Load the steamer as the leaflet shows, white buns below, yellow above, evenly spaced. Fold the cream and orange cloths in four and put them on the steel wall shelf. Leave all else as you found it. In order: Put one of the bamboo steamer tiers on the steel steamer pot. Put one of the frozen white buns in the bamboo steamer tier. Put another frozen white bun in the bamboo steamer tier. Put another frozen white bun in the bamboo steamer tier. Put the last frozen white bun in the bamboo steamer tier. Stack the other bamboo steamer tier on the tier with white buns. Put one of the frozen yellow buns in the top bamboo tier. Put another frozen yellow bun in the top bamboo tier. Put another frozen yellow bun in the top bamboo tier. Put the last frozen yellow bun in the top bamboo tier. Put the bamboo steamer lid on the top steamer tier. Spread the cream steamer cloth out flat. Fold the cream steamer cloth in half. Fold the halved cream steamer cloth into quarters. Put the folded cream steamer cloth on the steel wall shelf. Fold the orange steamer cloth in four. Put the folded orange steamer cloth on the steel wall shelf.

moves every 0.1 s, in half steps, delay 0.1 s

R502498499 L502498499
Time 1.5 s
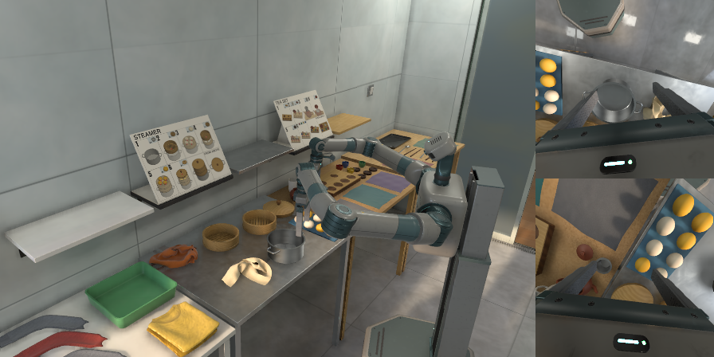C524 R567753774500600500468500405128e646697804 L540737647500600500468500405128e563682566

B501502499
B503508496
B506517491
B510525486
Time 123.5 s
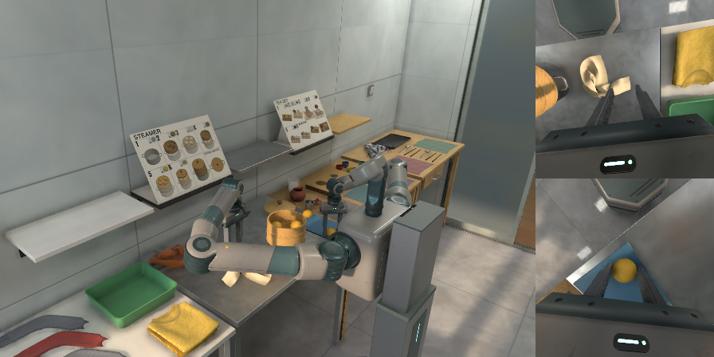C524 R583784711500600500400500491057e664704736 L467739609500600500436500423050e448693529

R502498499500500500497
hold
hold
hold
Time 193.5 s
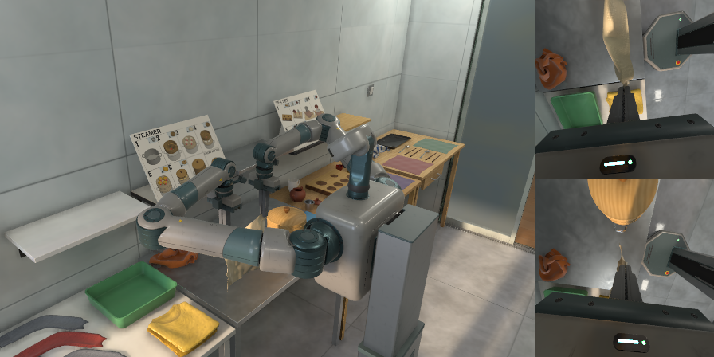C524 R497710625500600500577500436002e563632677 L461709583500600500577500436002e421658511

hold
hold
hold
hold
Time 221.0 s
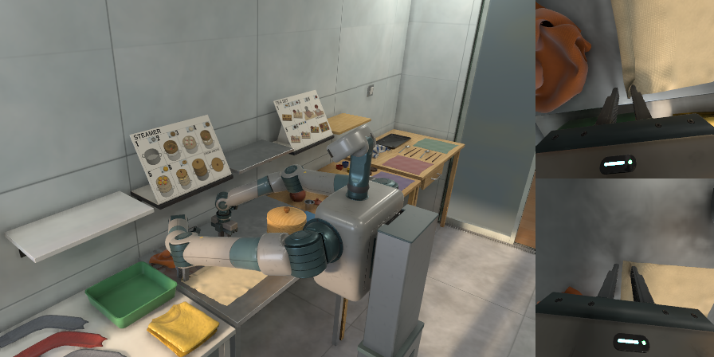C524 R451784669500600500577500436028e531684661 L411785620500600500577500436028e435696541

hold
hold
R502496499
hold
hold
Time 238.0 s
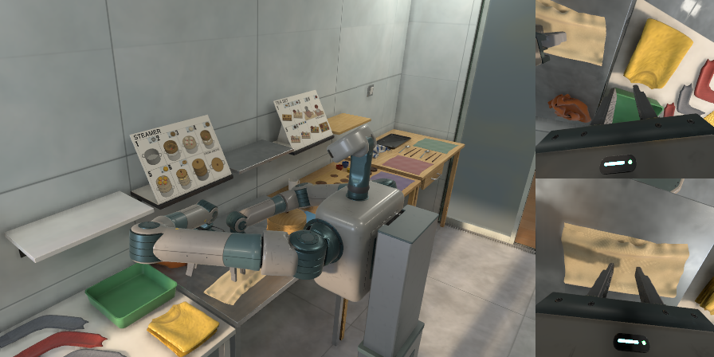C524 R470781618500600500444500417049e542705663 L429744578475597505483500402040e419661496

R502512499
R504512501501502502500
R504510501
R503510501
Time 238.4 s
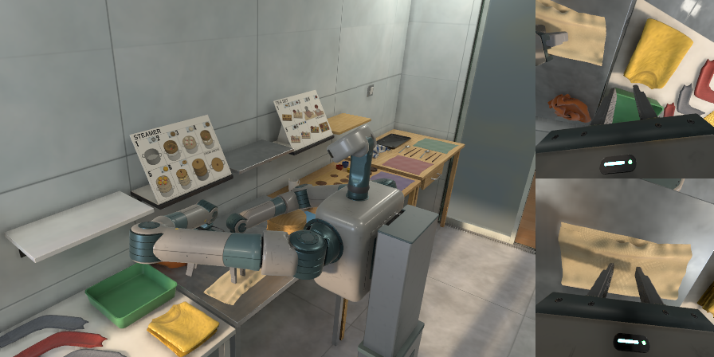C524 R470784618500600500444500417049e542706662 L429744578475597505483500402040e419661496

R503510501
R502512499
R502510499
R502498499
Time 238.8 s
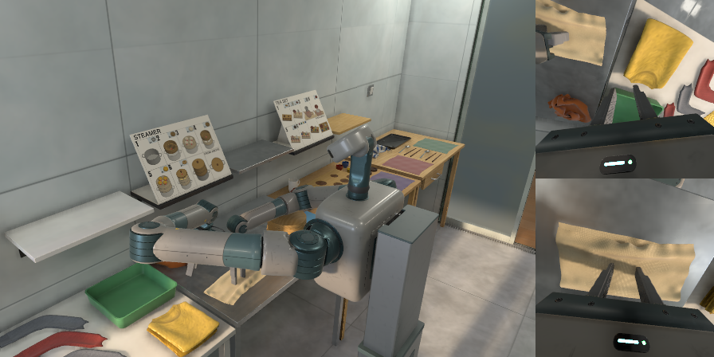C524 R470785618500600500444500417049e543707662 L429744578475597505483500402040e419661496

hold
hold
hold
hold
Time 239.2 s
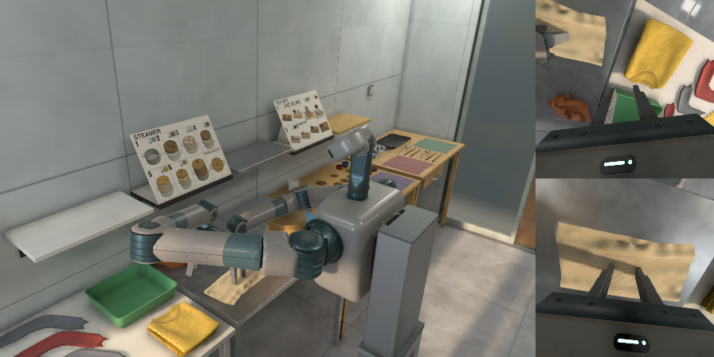C524 R470785618500600500444500417049e543707662 L429744578475597505483500402040e419661496

hold
Re496492501
Re487468506
Re480444510
Re474428510
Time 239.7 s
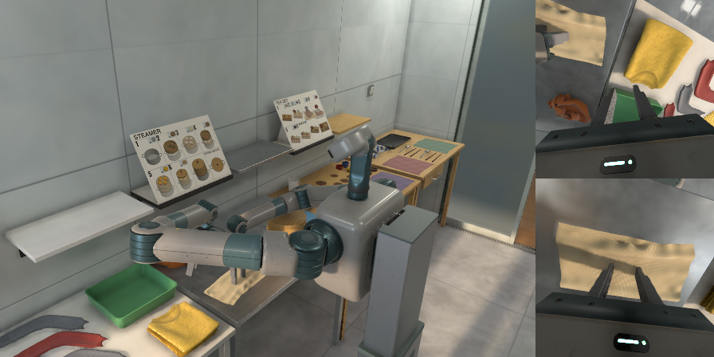C524 R470785618500600500444500417049e542706663 L429744578475597505483500402040e419661496

Re471422507
Re469422501
Re467426496
Re468422493
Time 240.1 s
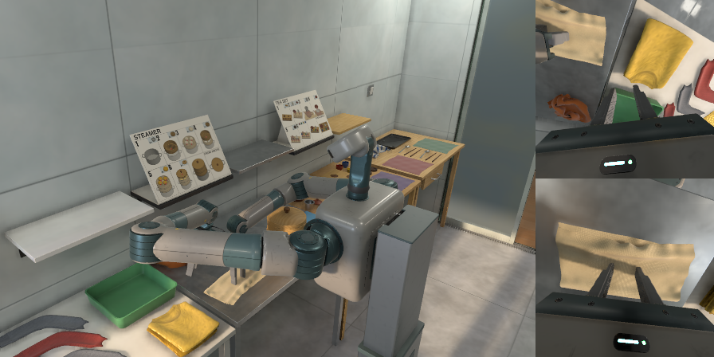C524 R470785618500600500444500417049e536689664 L429744578475597505483500402040e419661496

Re467424487
Re467436483
hold
hold
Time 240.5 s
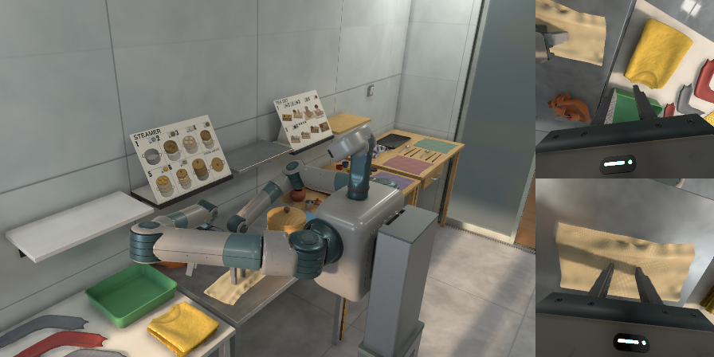C524 R470785618500600500444500417049e532679663 L429744578475597505483500402040e419661496

hold
hold
R504500499500500500497
R504502499
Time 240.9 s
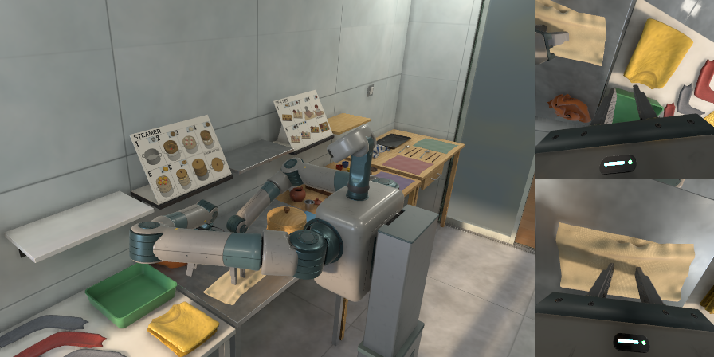C524 R470785618500600500444500417049e531677662 L429744578475597505483500402040e419661496

R502504499
R503506501500500500497
hold
R504504501500500500497
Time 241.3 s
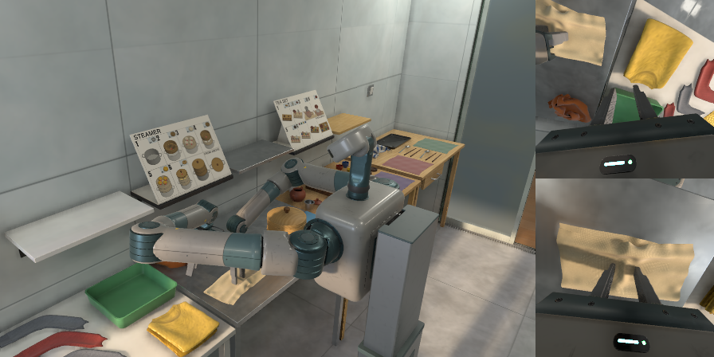C524 R470785618500600500444500417044e531677662 L429744578475597505483500402040e419661496

hold
R504504501500500500497
hold
R504506499500500500497
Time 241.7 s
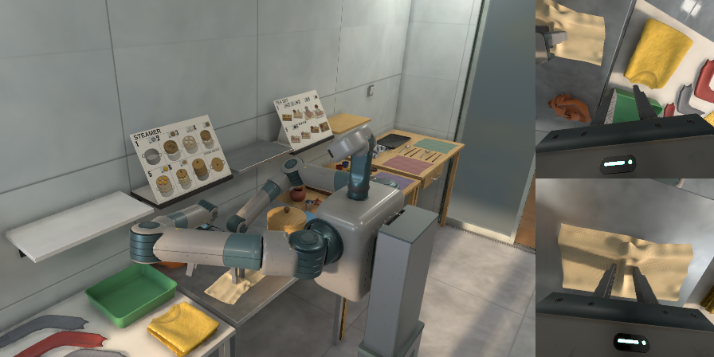C524 R470785618500600500444500417038e531677662 L429744578475597505483500402040e419661496

hold
R504504499500500500497
hold
R504504501500500500497
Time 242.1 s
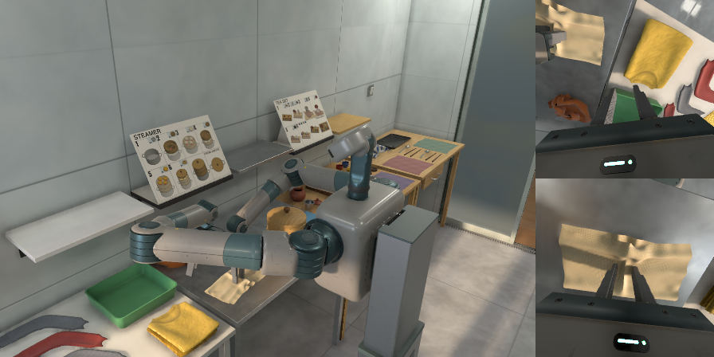C524 R470785618500600500444500417033e531677662 L429744578475597505483500402040e419661496

hold
R504504501500500500497
hold
R503506501500500500497
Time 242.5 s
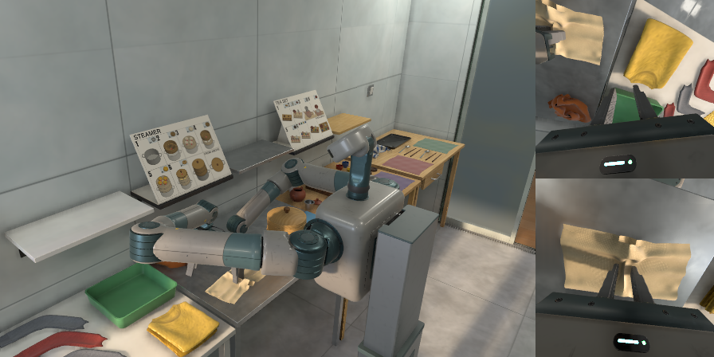C524 R470785618500600500444500417028e531677662 L429744578475597505483500402040e419661496

hold
R504504501500500500497
hold
R504504499500500500497
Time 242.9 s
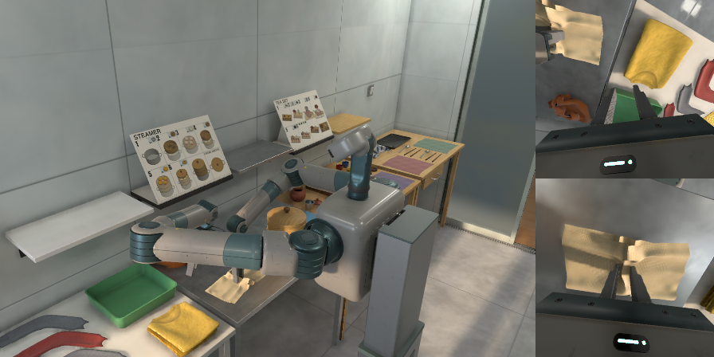C524 R470785618500600500444500417023e531677662 L429744578475597505483500402040e419661496

hold
R504504499500500500497
hold
R504506501500500500497
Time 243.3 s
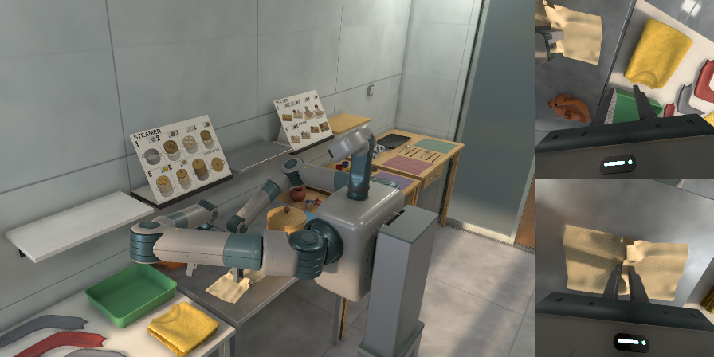C524 R470785618500600500444500417018e531677662 L429744578475597505483500402040e419661496

hold
R504504501500500500497
hold
R504504501500500500497
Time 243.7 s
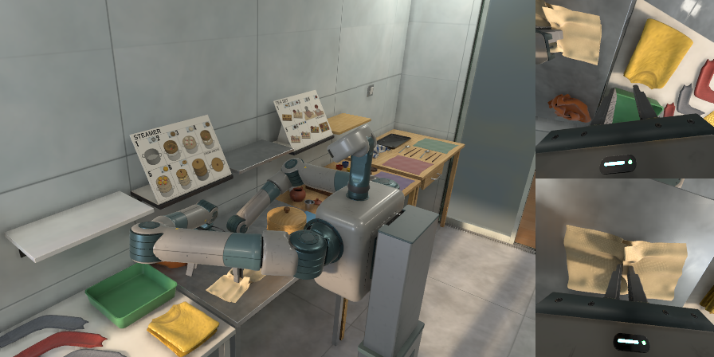C524 R470785618500600500444500417013e531677662 L429744578475597505483500402040e419661496

hold
R504504501500500500497
hold
R504506501500500500497
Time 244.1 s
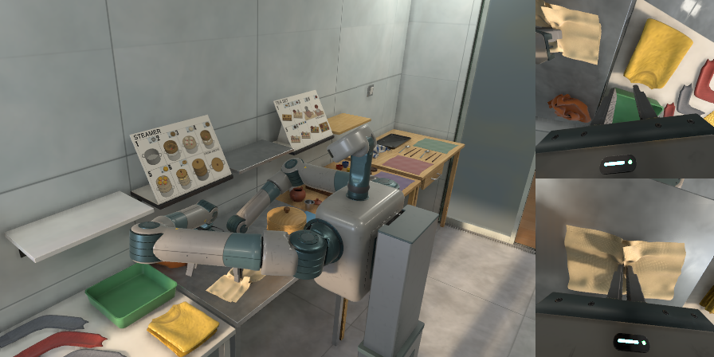C524 R470785618500600500444500417008e531677662 L429744578475597505483500402040e419661496

hold
R504506501
R504504501
hold
R504504501500500500508
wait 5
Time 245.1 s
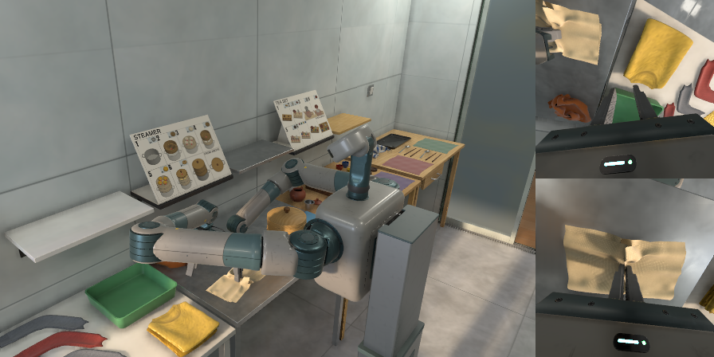C524 R470785618500600500444499417005e531677662 L429744578475597505483500402040e419661496

R504506501
hold
hold
hold
R504506501500500500490
hold
hold
R504506499
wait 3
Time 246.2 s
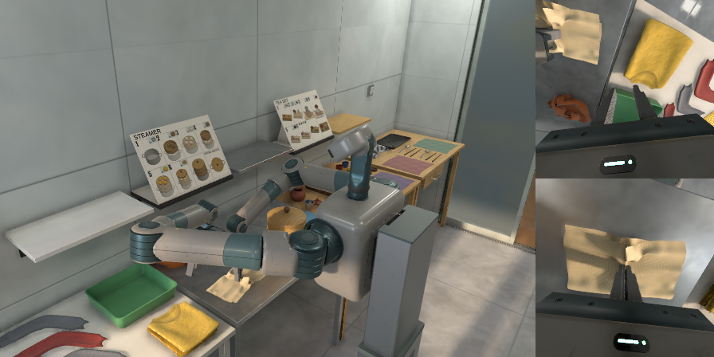C524 R470785618500600499444499417002e531677662 L429744578475597505483500402040e419661496

hold
R504488501
R506474500
R504452501502498499500
R504434499
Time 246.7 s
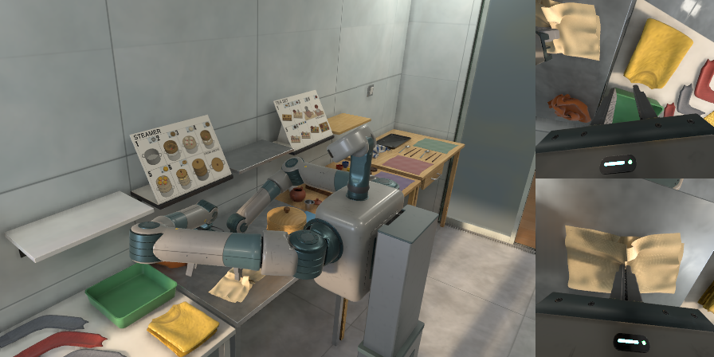C524 R470783618500600500444500417002e532676663 L429744578475597505483500402040e419661496

R504424499
R504422499e504448507
R504422501
R503420501500498500500
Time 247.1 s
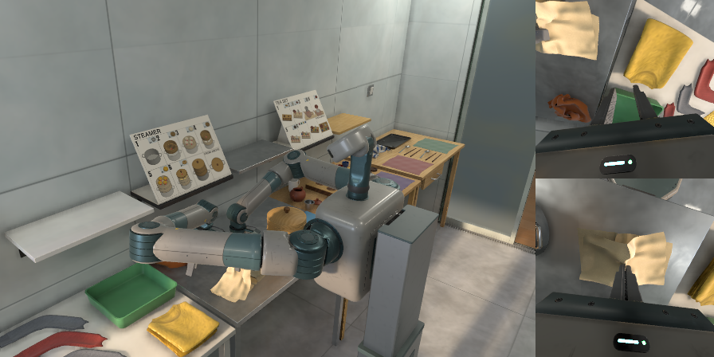C524 R471770618500600500444500417002e533669664 L429744578475597505483500402040e419661496

R501420504499492498500
R501422504500486500500
R502422506500482500500
R500422506500482500500e506454500
